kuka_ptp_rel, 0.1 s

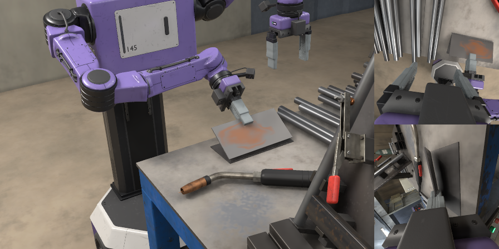R joints 70 4 89 100 -26 117 -36, 511 101 57, 84 1 -54, -54 0 -84, 3. L joints 151 38 32 102 -22 -88 59, 493 251 194, 0 0 -100, 0 -100 0, 94. Torso joints 583. Camera 1442 -517 633, -80 38 -46, 46 89 -7

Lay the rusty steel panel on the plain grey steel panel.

R: GRIP(0.5)
